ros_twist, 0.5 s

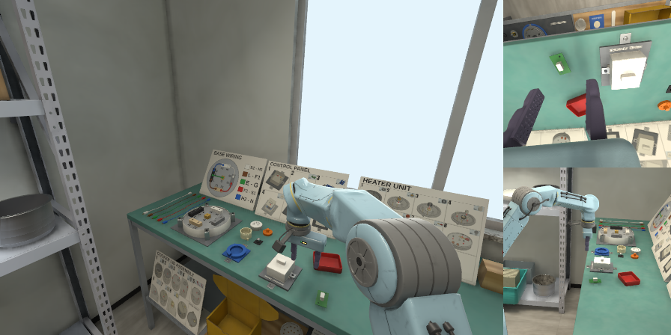R 600 191 1019, 0 0 -100, 30 95 0, 55. Base. Camera 31 204 1474, 93 20 -31, 21 -98 0

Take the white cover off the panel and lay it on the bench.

twist: {linear: {x: 0.151, y: 0.109, z: -0.138}, angular: {x: 0.00, y: -0.01, z: -0.14}}
gripper: {position: 0.046}
cmd_vel: {linear: {x: 0.000, y: 0.000}, angular: {z: 0.000}}
